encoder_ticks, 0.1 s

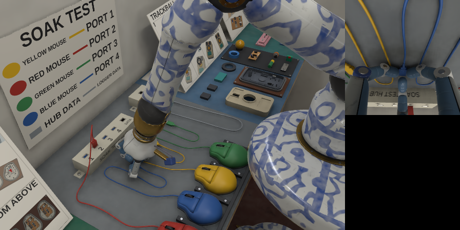R joints -37 50 -15 114 -61 -1 30, 513 164 4, 34 -2 -94, 47 87 15, 13, tips 0 -16 132, 13 10 132, -10 6 130. Torso joints 586. Base. Camera 131 616 675, 37 -66 -65, -87 -49 0
1626,2618,1881,3350,1354,2037,2392,13,0,-16,132,13,10,132,-10,6,130,586,0,0,2048

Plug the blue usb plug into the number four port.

1661,2591,1916,3356,1343,2065,2381,0,0,-13,130,10,5,130,-10,6,130,586,0,0,2048
